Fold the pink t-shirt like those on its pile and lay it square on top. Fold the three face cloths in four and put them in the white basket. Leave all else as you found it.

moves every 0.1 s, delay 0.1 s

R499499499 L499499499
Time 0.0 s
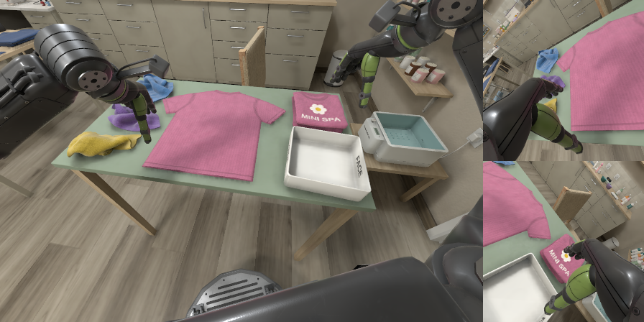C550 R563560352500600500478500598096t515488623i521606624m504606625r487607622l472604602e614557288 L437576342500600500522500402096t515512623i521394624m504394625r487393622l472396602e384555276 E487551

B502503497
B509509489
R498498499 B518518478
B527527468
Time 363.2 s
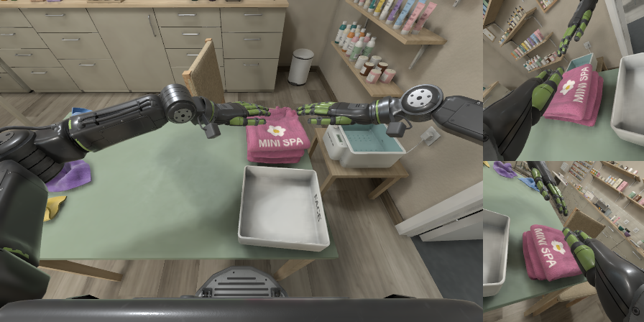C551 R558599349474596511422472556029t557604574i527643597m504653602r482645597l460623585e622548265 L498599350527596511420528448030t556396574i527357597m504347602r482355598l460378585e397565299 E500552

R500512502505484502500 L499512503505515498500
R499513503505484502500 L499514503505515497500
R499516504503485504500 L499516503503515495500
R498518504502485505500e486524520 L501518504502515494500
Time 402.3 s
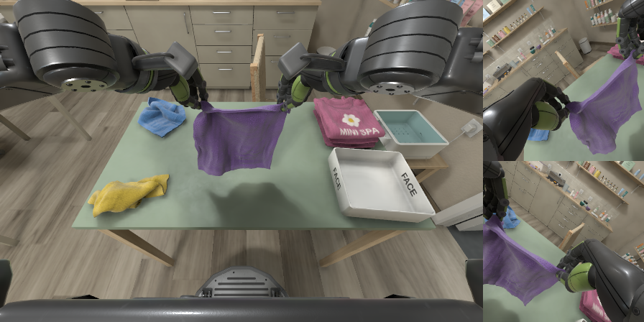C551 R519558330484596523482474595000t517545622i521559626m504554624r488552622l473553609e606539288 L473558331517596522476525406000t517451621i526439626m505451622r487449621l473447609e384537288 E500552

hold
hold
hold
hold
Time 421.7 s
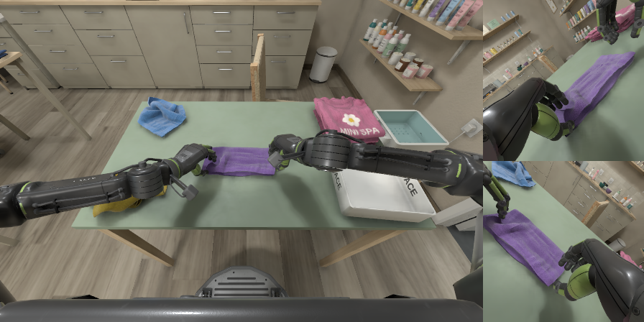C551 R523612334487599511476486596028t514525625i521569625m504569625r488569622l472571609e610565283 L470621339526590534458542420031t515476624i521430625m504430625r487429622l472428609e376573275 E500552

L498499496
L499499497
hold
hold
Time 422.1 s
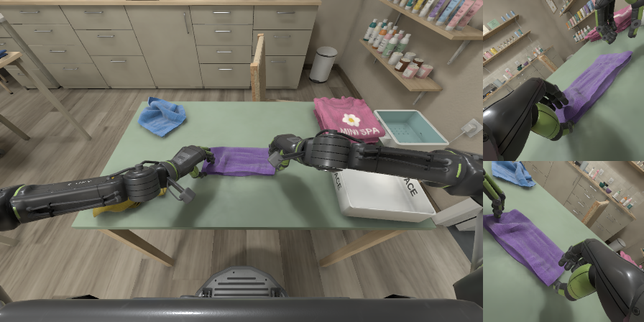C551 R523612334487599511476486596028t514525625i521569625m504569625r488569622l472571609e610565283 L469621337526590534457542420031t515476624i521430625m504430625r487429622l472428609e375572273 E500552

R502497499500498500500m500501500r500501500 L499497500499502501500
R504494500500495500500t501499500i500501500l500501500 L497493501498505502500
R507492501500491499500m500501500r500501500 L496489502497508503500
R509490502500488498500t500498500i500502500m500502500r500502500l500502500 L495487502495510504500
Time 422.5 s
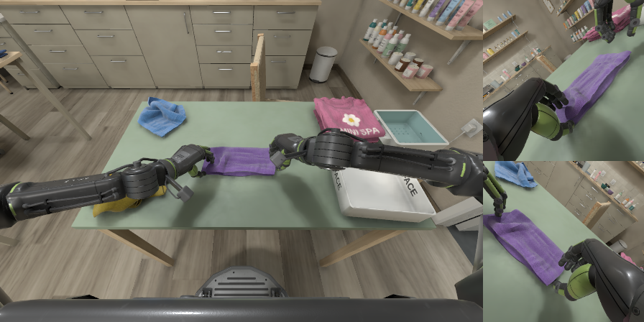C551 R524611334486599510473486595029t515525625i521569625m504569625r488570622l472571609e611564282 L468620337526591531454540421031t515476624i521430625m504430625r487429622l472428609e375570273 E500552

R511489502500486498500i500501500r500501500 L495487503495513504500
R512488502499485499500t500498500i500502500m500502500r500502500l500502500 L496488504495514505500l500499500
R512489503499485499500i500501500 L497490504496514505500e505464513
R512490504500485499500t500498500i500502500m500501500r500502500l500502500 L498492504498515505500
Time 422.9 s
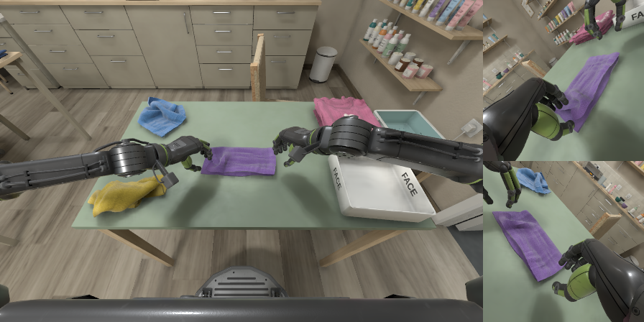C551 R528607335488599507454488588033t515523625i521571625m504571625r487571622l472573609e615559277 L466615338524595520438531428031t515476624i521430625m504430625r487429622l472428609e374558276 E500552

R512492504500485498500i500501500m500501500 L498493505499514505500
R512493503500486498500 L498494505499512505500t500501500i500499500m500499500e513467514
R512494503501486499500t500499500i500501500m500501500r500501500 L498494505498512506500e509480510
R513496504501485499500l500501500 L498495505498514506500e505499507
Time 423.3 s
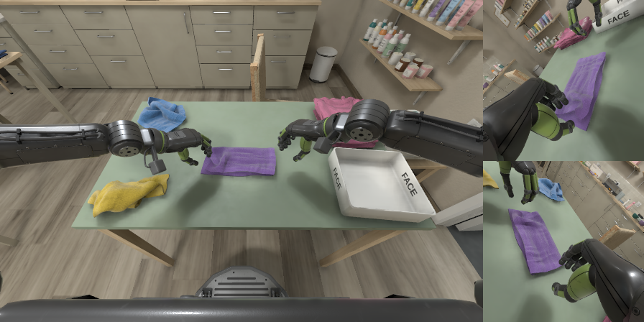C551 R533603337489599504435490576036t515521625i521573625m504572625r487573622l472575609e618555274 L465612340520597513422524442032t515476624i521430625m504430625r487429622l472428609e378542282 E500552

R514496505501485499500t500498500m500501500r500501500 L499495505498515505500
R514496505501485499500t500499500 L500496505499516505500r500499500l501499500
R515496506501484499500t500498500i500501500m500502500r500501500l500501500 L500495505499516505500
R515497506501484499500m500501500 L500496506499515505500
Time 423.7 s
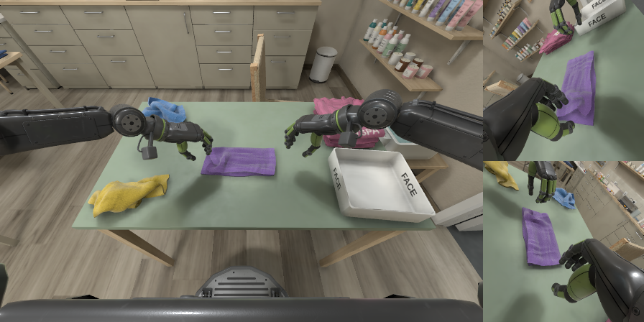C551 R539602340489599503420490559038t515520625i521573625m504573625r487574622l472576609e619555272 L464611343514599507410516460033t515477624i521429625m504429625r487429622l472427609e380544285 E500552

R515497507501484499500i500502500m500502500r500502500l500502500 L500496507499515506500
R516497507501484498500m500501500r500501500 L500497507498515506500t500501500l500499500
R515497507502485499500t500499500m500501500r500501500e495500508 L500497506498514505500
R514498506501486499500e495498508 L501498506499513505500
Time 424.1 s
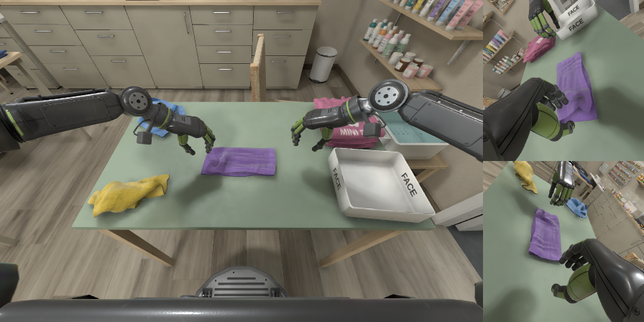C551 R546601343490600502408491538041t515519624i521575625m504575625r487576622l472577609e618556274 L464610346507600502402507482033t515477624i521429625m504429625r487428622l473427609e385547291 E500552

R512498505501489499500t500499500i500501500m500501500r500501500l500501500 L500499505499511504500
R509499504501492499500 L500499504500508503500
R504499502500495499500 L500499502500504502500e507498506
R501499500500498500500
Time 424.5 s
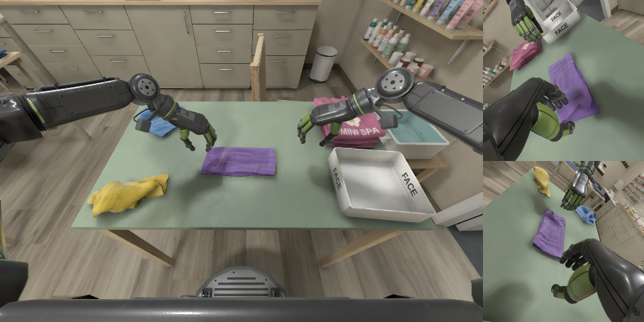C551 R551601345491600502403491522042t514518624i521576625m504576625r487576622l472578610e616556276 L464609348501600500400501498034t515478624i521429625m504429625r487428622l473426609e391547295 E500552

R500499499 L499499499
L499500498500500500500
hold
R496499499 L501499498
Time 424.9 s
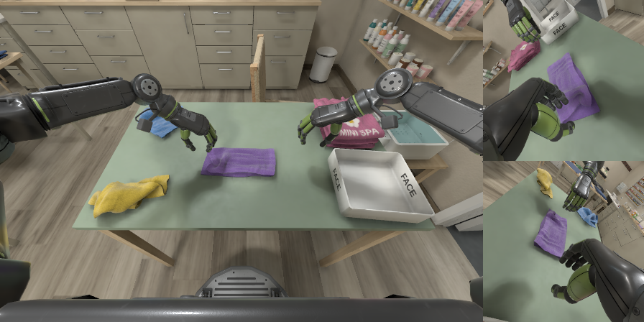C551 R552602346491600501402491520043t514518624i521576625m504576625r487576622l472578610e616556277 L464610348500600500400500499034t515478624i521429625m504429625r487428622l473426609e392547296 E500552

R489499499500500499500i500499500m500499500 L502499497500499501500
R480500499 L505500495500498503500
R473500498500499498500t501500500r500499500l501499500 L508500492500498505500
R469502498 L511499491500498505500
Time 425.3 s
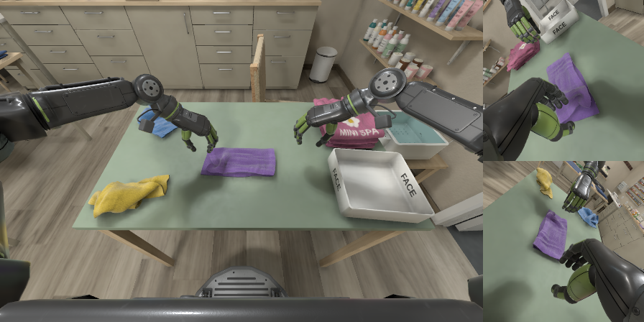C551 R549602346492600501402492520042t514518624i521576625m504576625r487576622l472578610e614556279 L464610348499600500400499498034t515478624i521429625m504429625r487428622l473426609e392546296 E500552

R468504498500499498500t500501500m500499500l501500500 L512500491500497506500
R469506498t500501500i500499500l500499500 L511501492499497506500e511487506
R471506499500500499500r500499500l500501500 L510501492499497506500
R473508499500500498500t500504500m500499500l500499500 L509501492500497506500
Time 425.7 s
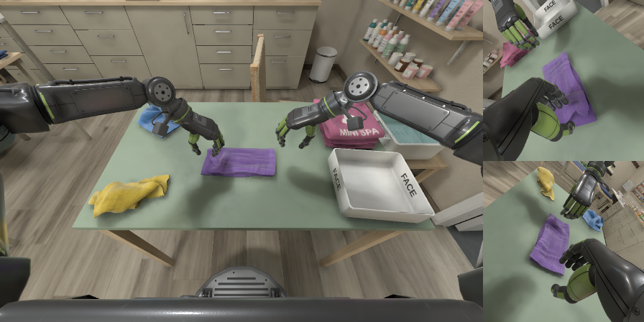C551 R534603345495600501402495519041t515519624i521575625m504575625r487576622l473578609e609557285 L470611344489599499401489494034t515478624i521429625m504429625r487428622l473426609e396541298 E500552

R476508498500499498500t500501500r500499500l500501500 L509501494500497506500
R478510498i500499500l500498500e487499512 L508502495500497506500
R480511499500499499500r500499500e487501511 L507503496500498506500
R482511499500499498500 L507504496500498505500
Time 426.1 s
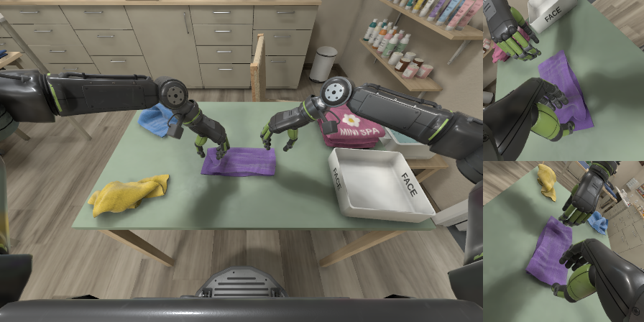C551 R523607345497600500402497518038t515520625i521574625m504574625r487575622l473578610e603557291 L473611341480598498403480489034t515478624i521429625m504429625r487428622l473426609e401537301 E500552

R484512499t500501500m500499500l500500499 L507504498500497505500
R487514499500500498500i500499500l500499500 L506506498499498504500
R489515499 L505508498
R491516499 L504512498
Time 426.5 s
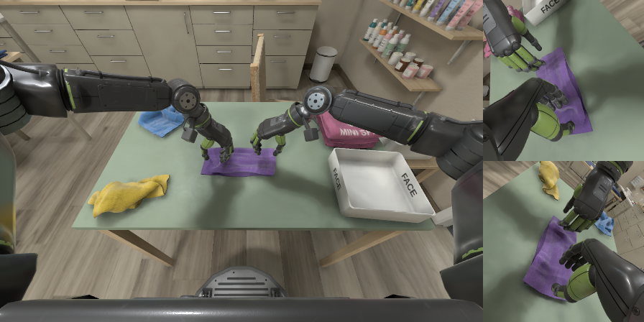C551 R516614345500600500401500517037t515520625i521573625m504573625r487574622l473576609e598559295 L476614340473596496405473486034t515478624i521429625m504429625r487428622l473426609e406535303 E500552

R493520499 L503514499
R495519499 L502513499
R497515499 L502510499
R499508499 L501506499
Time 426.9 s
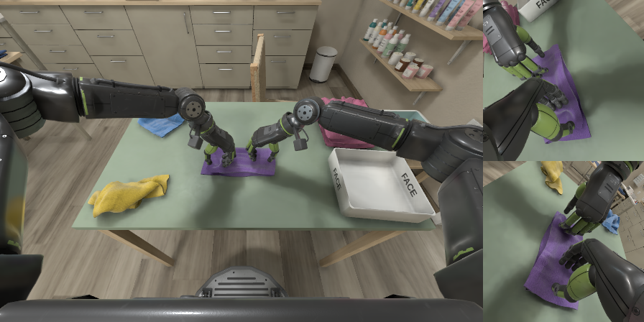C551 R513622345500600500401500517037t515521625i521573625m504573625r487574622l473575609e595563296 L477620340473596496405472486034t515478624i521429625m504429625r487428622l473426609e408538305 E500552

R500502499
hold
hold
R500500499 L497499499
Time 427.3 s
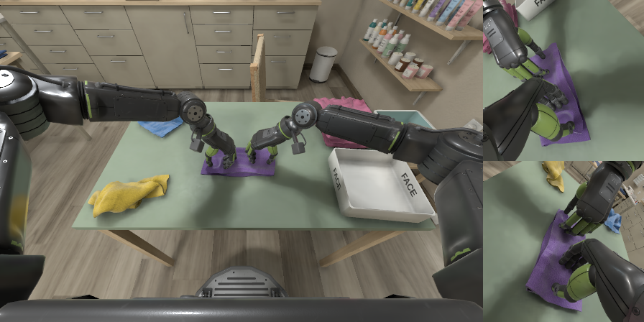C551 R513624345500600500401500517037t515521625i521573625m504573625r487574622l473575609e595565296 L478622340473596496405473486034t515478624i521429625m504429625r487428622l473426609e408539305 E500552

L494500499501499500500
Rm500501500 L491500498
R500501499i499501501 L488500497e493498496
R500501499500499500500e498499502 L486500497
